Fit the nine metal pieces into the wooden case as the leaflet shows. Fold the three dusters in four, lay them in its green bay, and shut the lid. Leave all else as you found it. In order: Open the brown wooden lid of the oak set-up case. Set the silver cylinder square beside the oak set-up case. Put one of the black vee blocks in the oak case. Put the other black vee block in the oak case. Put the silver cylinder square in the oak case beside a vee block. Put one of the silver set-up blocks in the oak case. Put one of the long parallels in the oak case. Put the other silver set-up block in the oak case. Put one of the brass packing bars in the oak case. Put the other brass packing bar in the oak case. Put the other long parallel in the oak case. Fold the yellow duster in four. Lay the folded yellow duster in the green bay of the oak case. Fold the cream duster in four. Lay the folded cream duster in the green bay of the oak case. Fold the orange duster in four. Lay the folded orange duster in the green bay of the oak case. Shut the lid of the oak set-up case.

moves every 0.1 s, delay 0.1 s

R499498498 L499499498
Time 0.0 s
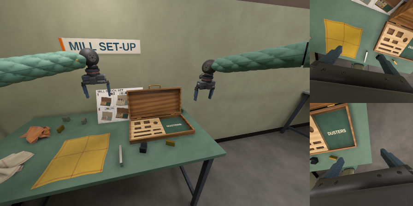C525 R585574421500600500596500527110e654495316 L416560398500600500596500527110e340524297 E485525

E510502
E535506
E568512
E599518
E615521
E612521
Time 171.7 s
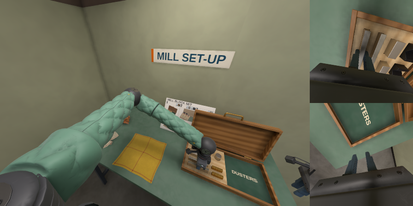C532 R661650299500600500561500580026e687566178 L569678338500600500542500591014e462575388 E522532

L499500499
L499500500
L499500499
L499500499
L499500499
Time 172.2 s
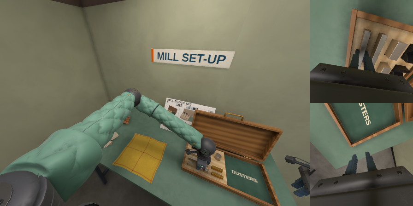C532 R661650299500600500561500580026e688566178 L569679338500600500542500591014e462576387 E522532

L498500500
L498500500
L499500500
L499499499
hold
hold
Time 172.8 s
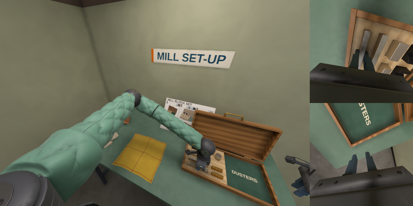C532 R661650299500600500561500580026e688566178 L569680338500600500542500591014e463577387 E522532

L499497500
hold
hold
hold
L499499499500500500510
L499499499500500500506
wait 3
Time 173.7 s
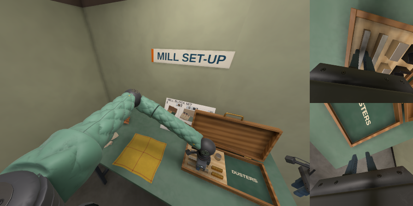C532 R661650299500600500561500580026e688566178 L569680338500600500542500591014e463577387 E522532

hold
L498499499500500500506
L498498499
hold
hold
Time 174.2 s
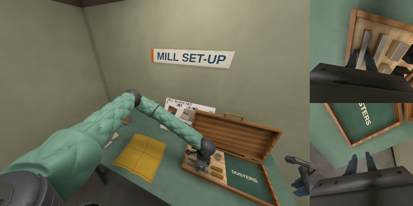C532 R661650299500600500561500580026e688566178 L569680338500600500542500591026e463577387 E522532

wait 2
L499494499
L499489499
L499481500
L498474500500500500503
L495467503
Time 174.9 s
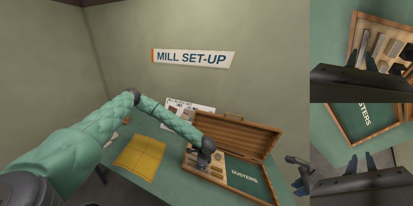C532 R661650299500600500561500580026e688566178 L569675338500600500542500591026e462575388 E522532

L492465507501500500510
L486468513500499500500
L481472519500498500507e476481504
L477475523500497500500e473483503
L478477523500498500505e474485502
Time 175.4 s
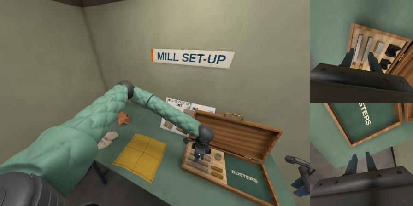C532 R661650299500600500561500580026e688566178 L563659345500600500540500592043e453565390 E522532

L480480521500498500500e477488501
L484483518
L488487512500499500500
L491490508
L494494504
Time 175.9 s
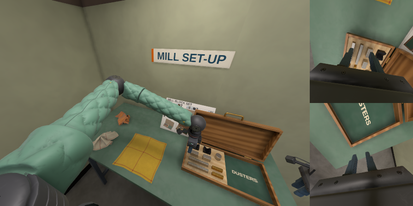C532 R662650299500600500561500580026e688566178 L555651354500600500537500593048e441558390 E522532

L497497501500500500503
hold
hold
hold
hold
B499503500
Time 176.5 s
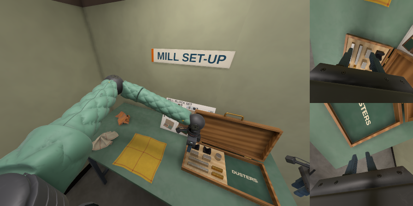C532 R662650299500600500561500580026e688566178 L554650355500600500537500593051e439557390 E522532

B496511500
B493523500
B489535500
B485546499
B482556499
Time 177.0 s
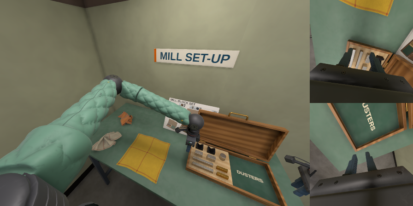C532 R659650299500600500561500580026e687566178 L552650355500600500537500593051e437557390 E522532

B482561499
B480563500
B479563501
B480561501
B482555500
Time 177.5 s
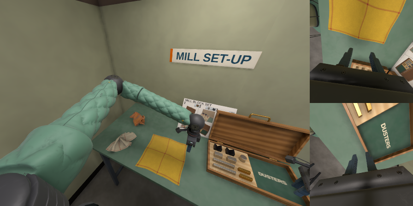C532 R662650299500600500561500580026e692566178 L555650355500600500537500593051e443557390 E522532

B485546500
B488537501
B492526501
B496512500
hold
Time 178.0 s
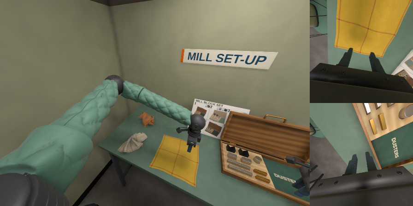C532 R663650299500600500561500580026e691566178 L556650355500600500537500593051e443557390 E522532

hold
hold
hold
hold
hold
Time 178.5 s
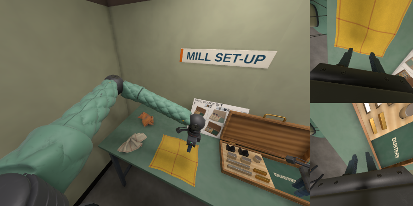C532 R661650299500600500561500580026e687566178 L554650355500600500537500593051e438557390 E522532

hold
hold
hold
hold
E495504
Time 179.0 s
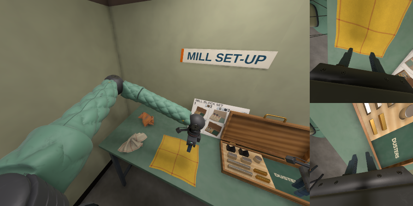C532 R662650299500600500561500580026e688566178 L555650355500600500537500593051e439557390 E522532

E475520
E448541
E427558
E428557
E450540
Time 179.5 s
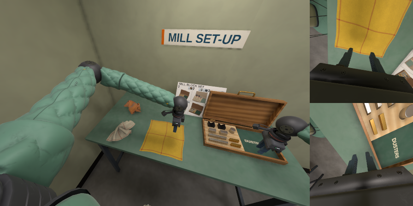C541 R645647331500600500544500590026e695563217 L529647364500600500518500598051e408554376 E511541

hold
hold
hold
hold
hold
hold
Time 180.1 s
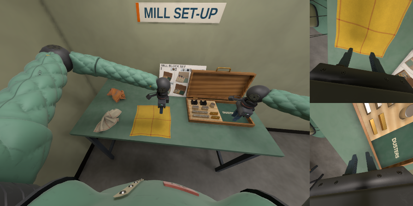C547 R631645350500600500532500595026e695561244 L511645368500600500505500600051e390552364 E503547

R493499500500499500500 L496500499
R485499501500499500504 L493502500
R476500503500498500500 L489504501
R470501505500497500508 L486505501
R461502506500496500500 L483507501
R455502506500496500503 L481508501
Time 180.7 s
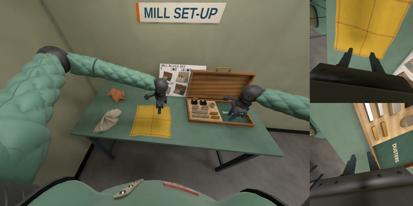C547 R622646351500600500529500596034e694564250 L507647368500600500505500600051e387553363 E503547

R452503507500495500500 L479509502
R453503507500495500504 L479509502
R453502507500495500500e486518543 L480509501
R453502507500495500504e484517544 L480508501
R453502507500495500500e482518544 L480508501
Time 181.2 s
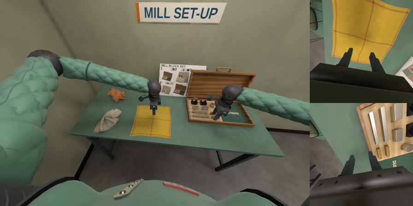C547 R599648355500600500521500598041e689573268 L498652370500600500505500600051e379555358 E503547

R452503507501496500503e479521544 L479509502
R453503507501496500500e478520543 L480509501
R454503507500495500504e476519543 L480509502500500500503
R452502507500495500500e473517545 L479509502
R453503507500495500503e471518543 L479508502
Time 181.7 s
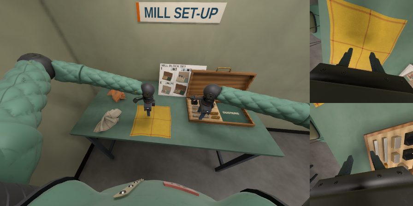C547 R576650359500600500512500599052e680581289 L488657371500600500505500600051e371557354 E503547

R454505507500496500500e470519541 L480508501
R454508507500496500500e468520540 L480509501
R455510507e467519538 L480509501
R455512507 L480509502
R455515507 L480510502e492503494
